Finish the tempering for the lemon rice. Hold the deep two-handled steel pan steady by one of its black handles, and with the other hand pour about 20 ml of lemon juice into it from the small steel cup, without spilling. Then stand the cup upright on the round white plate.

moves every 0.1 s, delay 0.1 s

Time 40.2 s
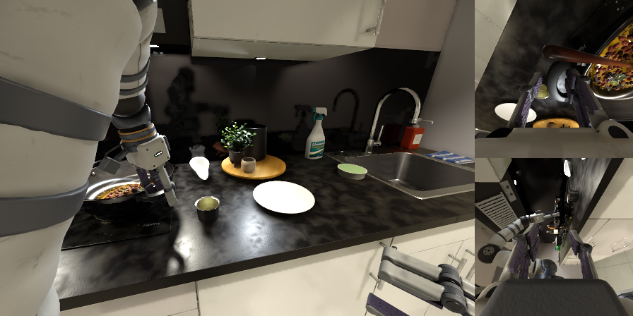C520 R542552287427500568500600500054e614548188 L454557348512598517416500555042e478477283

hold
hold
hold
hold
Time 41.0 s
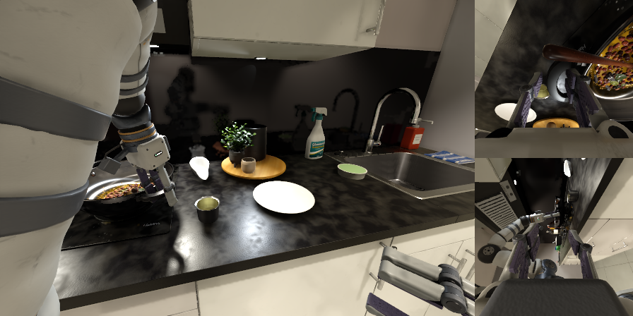C520 R542552287427500568500600500054e614548188 L454557348512598517416500555042e478477283

hold
L499496499
L499491498
L498483497
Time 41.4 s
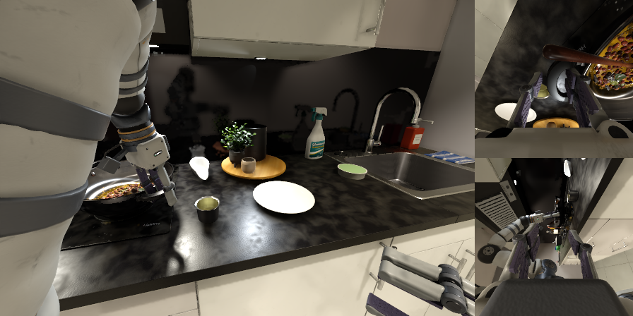C520 R542552287427500568500600500054e614548188 L454556348512598517416500555042e478477282

L498478496500501501500
L501478498500503504500
L505483501500506507500
L511492505500510510500
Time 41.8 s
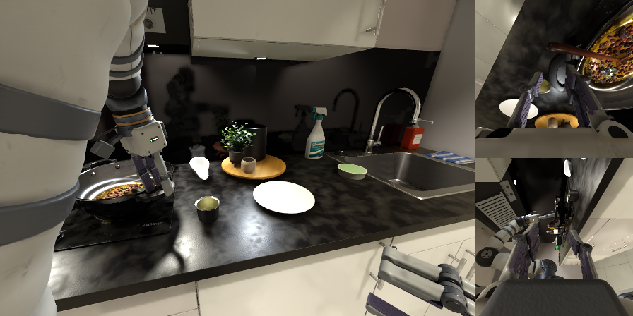C520 R542552287426500568500600500054e614548188 L454549347509598517418498557042e478476279

L514499506501513513540
L515502507501514515540
L515502507501514515540e526513497
L515502508501514515540
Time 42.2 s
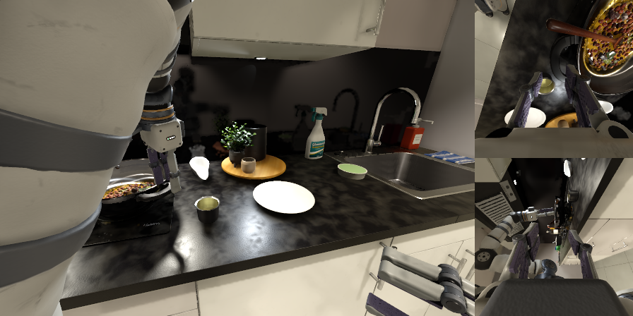C520 R542552287427500568500600500054e614548188 L459548349495598518430483569042e486479277

L514503507501514515540
L514503507501514515540e511505492
L514503506500514515524e501499493
L514502506501514515500e497496492
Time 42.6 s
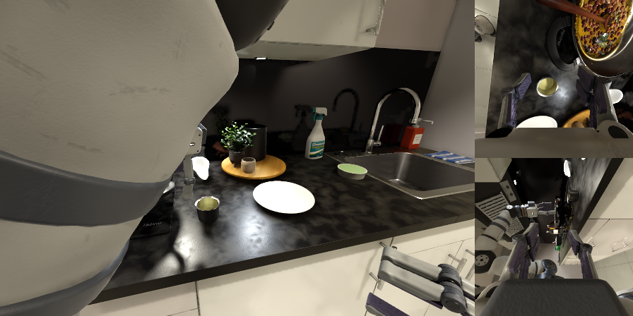C520 R542552287427500568500600500054e614548188 L465549352478595522449470581082e494484275

L514503506501514515500e498497493
L514503505501514515500e499498493
L514504504500514515500e500499495
L512505502500514515500e500499495
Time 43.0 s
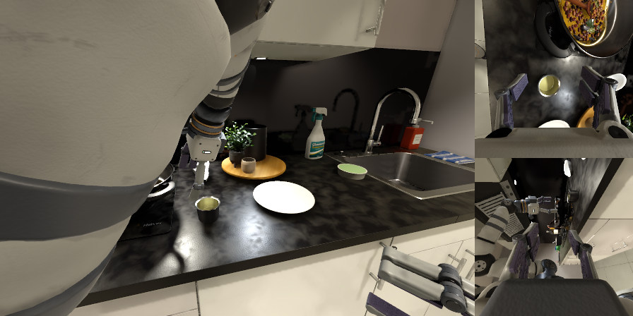C520 R542552287427500568500600500054e614548188 L470550354465590527469462587092e493482273

L511505500501514514500e499498494
R500500500 L511509498501514515500e500499495
L512512498501514515500e501500496
L512515498500514515500e503502499
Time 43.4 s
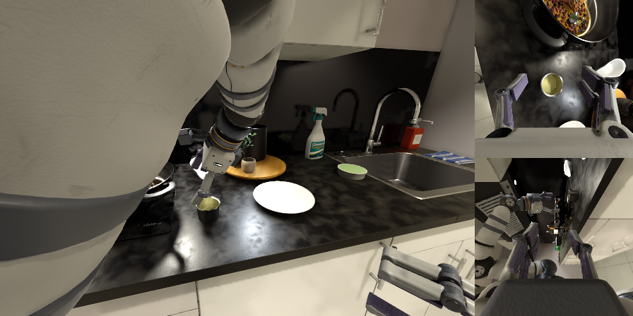C520 R542552287427500568500600500054e614548188 L475553354453580537498457590092e494482271

L511517498500514515500e504503501
L510519497500514515500e505504503
L510519498501514515500e505504504
L509518498501514515500e505505506
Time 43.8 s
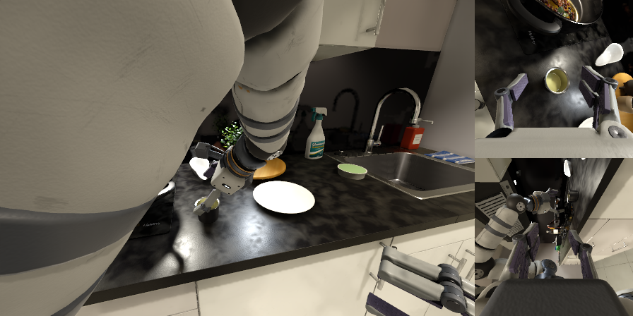C520 R542552287427500568500600500054e614548188 L479559353445569547524459588092e495483271

L508518497500514515500e506506507
L506517497500514515500e507506505
L505513498501514514500e507507505
L504513498501514515500e507508508
